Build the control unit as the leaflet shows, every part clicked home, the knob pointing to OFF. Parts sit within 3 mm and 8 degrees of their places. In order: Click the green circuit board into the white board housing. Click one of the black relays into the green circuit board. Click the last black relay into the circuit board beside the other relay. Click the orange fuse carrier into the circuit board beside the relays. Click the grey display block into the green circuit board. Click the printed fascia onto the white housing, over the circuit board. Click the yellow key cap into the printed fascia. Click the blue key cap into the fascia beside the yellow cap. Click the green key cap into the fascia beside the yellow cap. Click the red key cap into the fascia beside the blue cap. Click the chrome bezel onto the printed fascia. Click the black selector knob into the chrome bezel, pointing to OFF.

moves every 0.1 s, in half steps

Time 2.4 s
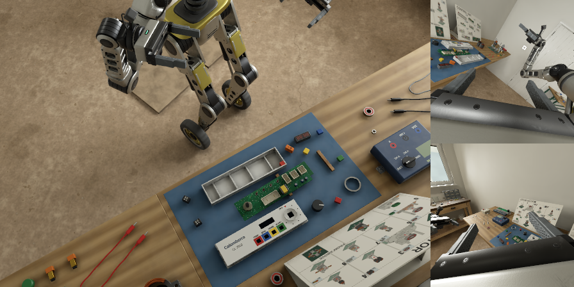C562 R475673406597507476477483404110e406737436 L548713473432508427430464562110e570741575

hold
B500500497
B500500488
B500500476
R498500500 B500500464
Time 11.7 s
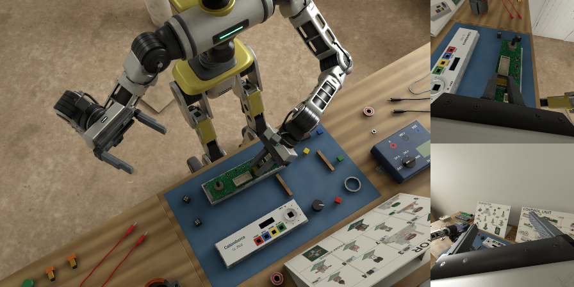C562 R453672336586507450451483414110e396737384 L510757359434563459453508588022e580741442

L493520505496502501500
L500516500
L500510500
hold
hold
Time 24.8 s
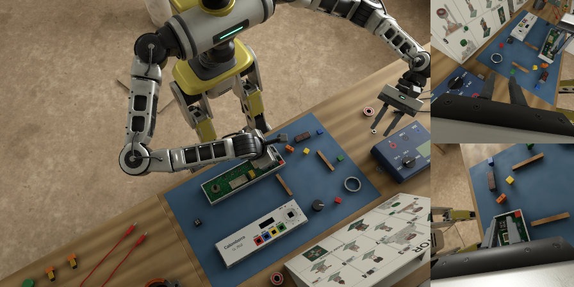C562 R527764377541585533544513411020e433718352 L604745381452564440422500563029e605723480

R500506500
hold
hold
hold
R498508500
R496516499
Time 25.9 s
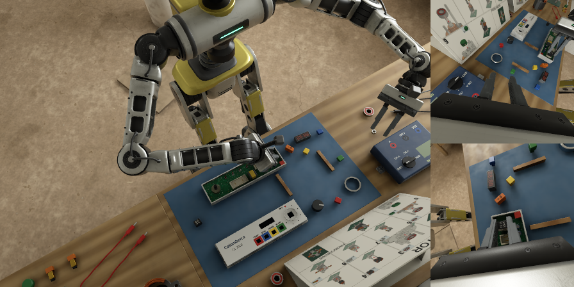C562 R528767376549581534549507413020e429721354 L604745381452564440422500563029e605723480

R496502499498510477500
R496504501498506487500
R498504502497498495500
R498504502498496500500
hold
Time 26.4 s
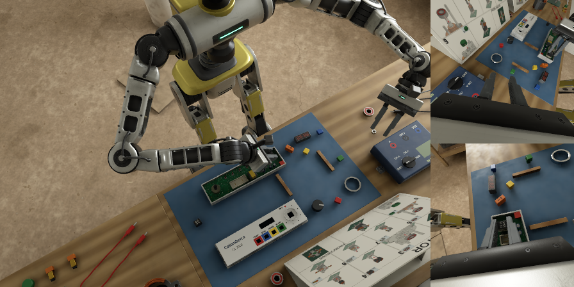C562 R527767377559575531547499412020e423722356 L604745381452564440422500563029e605723480

hold
R498520500
R498534500
R498536500
R498534500
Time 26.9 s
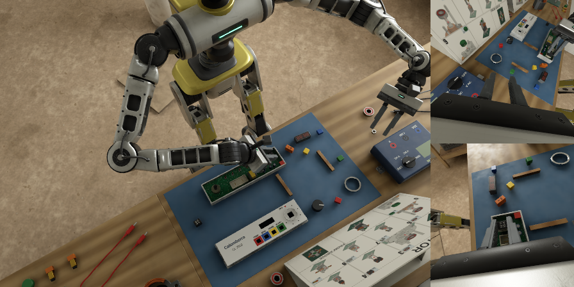C562 R527767377561573532548499412020e422723356 L603745382452564440422500563029e605723480

R498520500
R498506502
R498502502
hold
hold
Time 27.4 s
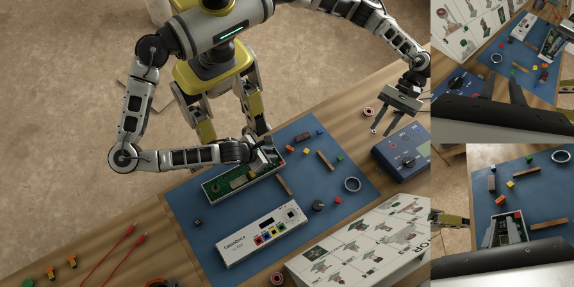C562 R527767377559574531547499412020e423723356 L604745381452564440422500563029e605723480

hold
R498502500500500502517
hold
hold
hold
hold
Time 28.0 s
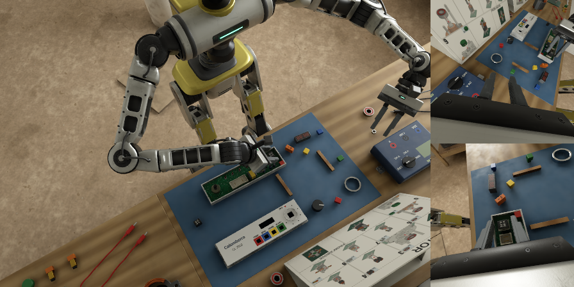C562 R527768377559575531547500412037e423723356 L604745381452564440422500563029e605723480

Re503514507
Re498534518
Re503546525
Re504550529
Re507552534
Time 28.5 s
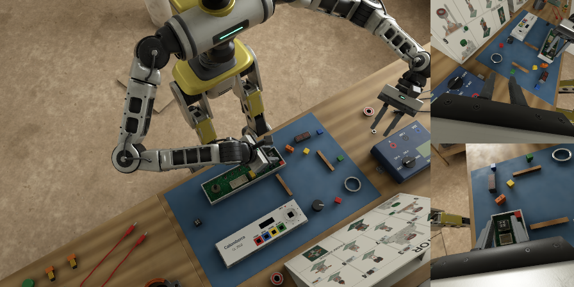C562 R527768377559575531548500412037e423732361 L604745381452564440422500563029e605723480

Re511550535
Re513550537
Re521562549
R500502502e523558549
Re524546544
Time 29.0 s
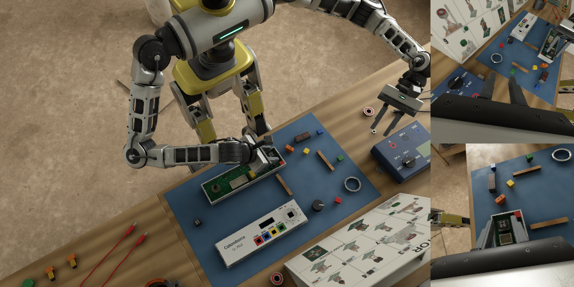C562 R527768377559575531548500412037e426745372 L604745381452564440422500563029e605723480

R500486500500502500500e518530530
R498468498500508500500e509508508
R484458480500524498500e482496500
R460458457501538496500e450490506
R435470438503546496500e423484517
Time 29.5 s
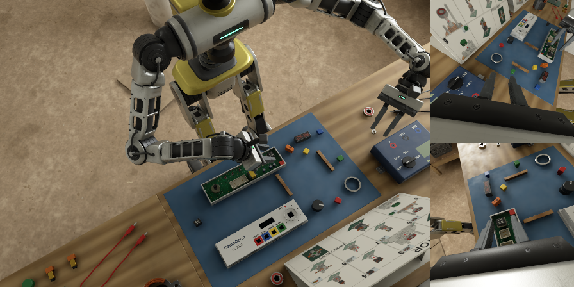C562 R523760372564574522532499405037e423748376 L604745381451564440422500563029e605723480

R419484425501550496500e409478529
R412494419501550496500e405474536
R411498417501548494500e410472541
R409500416499548494500e420470543
R409502416499548496500e432472546
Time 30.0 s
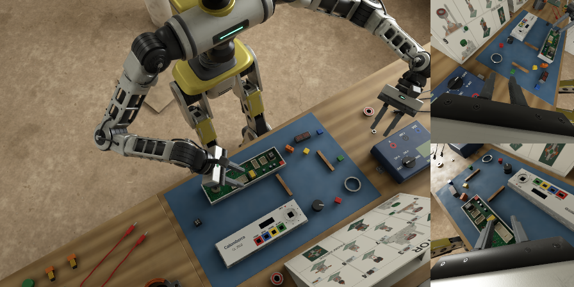C562 R500757350571570491487500401037e399741385 L604745381451564440422500563029e605723480

R408500418499548496500e448478547
R406500418499550496500e460486547
R410506421496550497500e475498546
R417512426496550497500e491512543
R433522440496550497500
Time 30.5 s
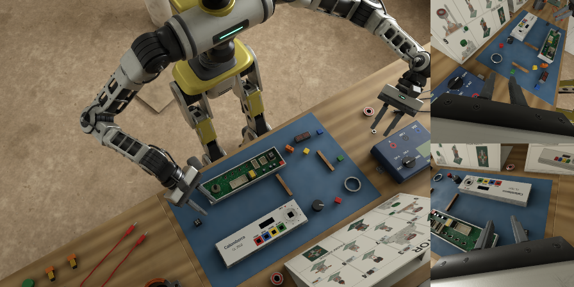C562 R476758328562567459444500417037e389738397 L604745381452564440422500563029e605723480

R450532455496550497500
R471532474498544498500
R488526489498534498500
R498518498498520500500
R500512500
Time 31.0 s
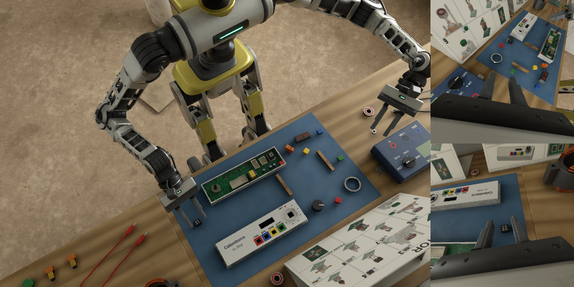C562 R468765322545565439419500441037e396748406 L604745381452564440422500563029e605723480

hold
R500502500500500500500
hold
hold
R500512500
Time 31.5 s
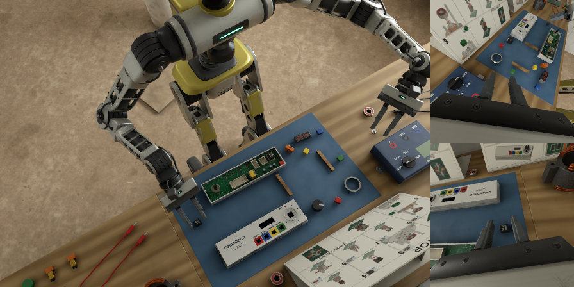C562 R468766321545565438419500442037e396748407 L604745381452564440422500563029e605723480

R500524502
R500526502
R500522500498500500500
R500514500
hold
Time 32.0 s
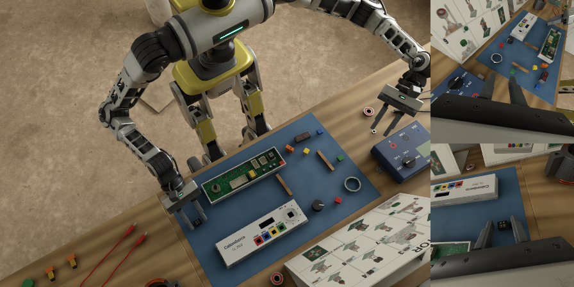C562 R468771322545564438419500442037e397750409 L604745381452564440422500563029e605723480

hold
hold
R500500500500500500463
hold
hold
hold
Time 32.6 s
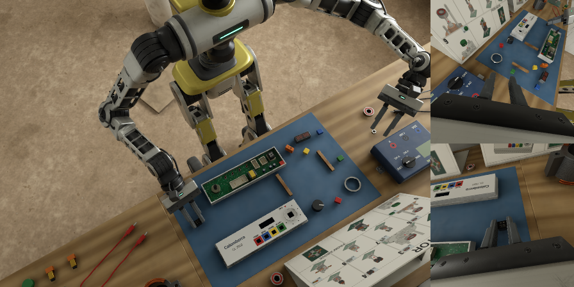C562 R468771322545564438419500442020e397750409 L604745381452564440422500563029e605723480

R502488500502496500500
R504470503502488500500
R514454511504476501500
R535446529506464499500
R558448548508456500500
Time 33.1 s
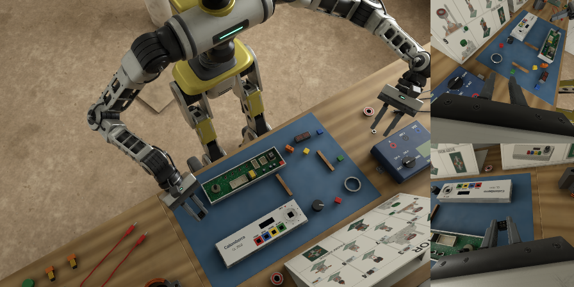C562 R473761326556566451433502426020e392743402 L603745381452564440422500563029e605723480

R573466564508452502500
R581484573508452502500
R585494576508452502500
R585498576505452503500
R583500576505452503500
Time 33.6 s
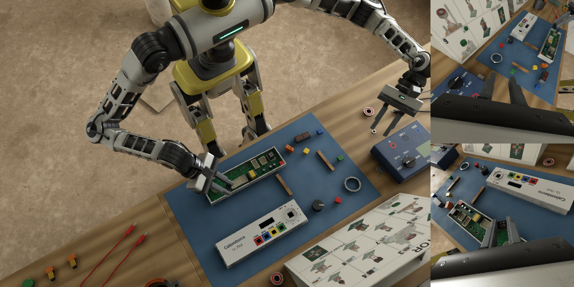C562 R495758346569571484471506404020e395739389 L604745381452564440422500563029e605723480

R581502575507452504500
R581502575507452505500
R579502575505452505500
R575504572505452505500
R565508564503452507500e584520468
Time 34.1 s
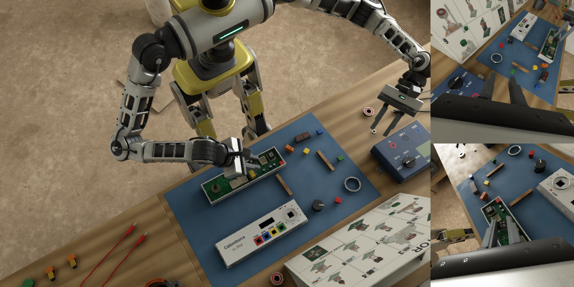C562 R516759367565574518516511402020e414744377 L604745381452564440422500563029e605723480

R551514553503452507500
R531520537503458505500
R511522516503466505500
R499518504501478504500
R498510502
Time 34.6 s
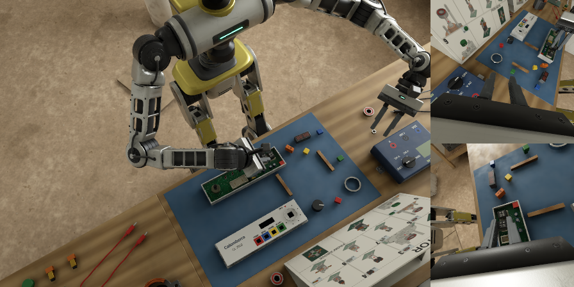C562 R521764373552576538545514412020e427746372 L604745381452564440422500563029e605723480

R500504500
R500502500
hold
hold
R498510500500500498500
R498518500
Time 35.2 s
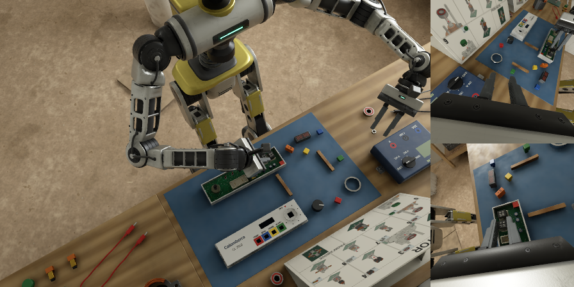C562 R521765373552576538545513412020e427746372 L604745381452564440422500563029e605723480

R505514497500502498500
R509504496501500496500
R507502497499496485500
R500502498495494473500
R496504499496502471500
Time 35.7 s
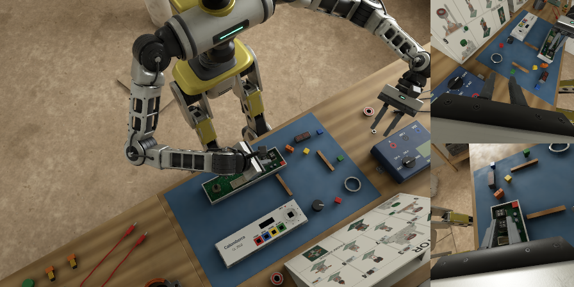C562 R522767373560570539548508412020e424747375 L604745381452564440422500563029e605723480

R496502499496510477500
R496502499496506487500
R498506502497496493500
hold
hold
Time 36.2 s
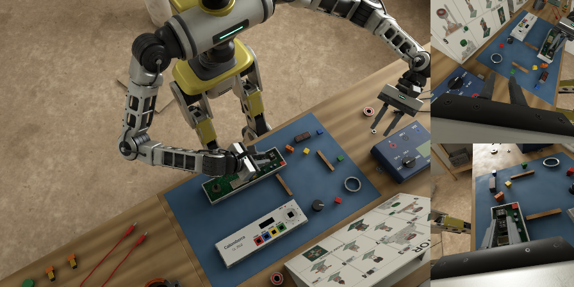C562 R521767373569562536547499412020e418749380 L603745381452564440422500563029e605723480

hold
R500522500
R500534500
R498536500
R498534502
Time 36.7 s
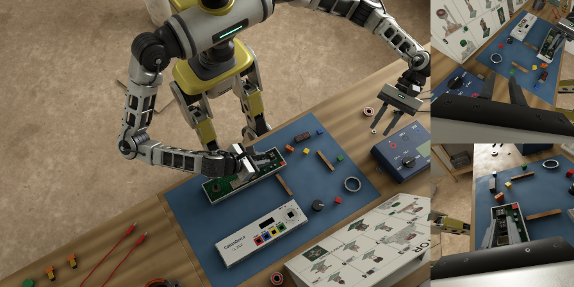C562 R521767373571561536547499411020e418749380 L603745382452564440422500563029e605723480

R498520502
R498506502
R498504500
hold
hold
